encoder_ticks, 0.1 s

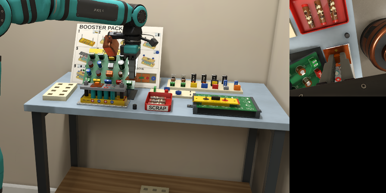R joints 36 2 96 0 82 -124, 559 -358 975, 0 0 -100, -100 3 0, 12. Camera -696 -525 1312, 94 9 -32, 10 -99 3
2453,2066,3145,2045,2979,636,12

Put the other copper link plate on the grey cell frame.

2396,2034,3163,2049,2995,692,0
